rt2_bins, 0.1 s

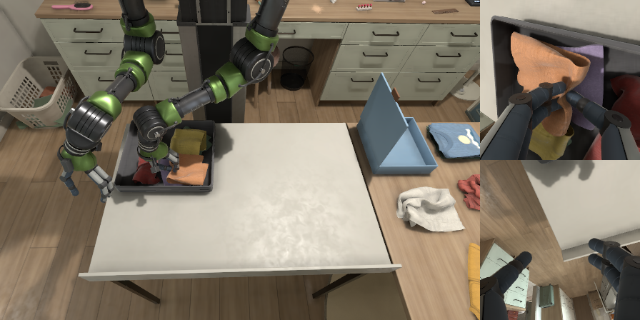R 465 -352 161, 42 0 -91, 20 98 9, 77, tips 0 -48 145, 12 46 146, -12 46 146. L 311 -151 49, -4 40 -91, 11 -91 -41, 0, tips 0 16 144, 12 0 145, -12 0 145. Base. Camera 828 35 868, -55 5 -83, 4 100 3

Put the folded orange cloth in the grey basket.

0 128 128 128 128 128 128 98 128 128 128 128 128 128 128 128 128 128 128 128 126 128 128 255 128 132 129 128 121 130 128 121 131 128 128 128
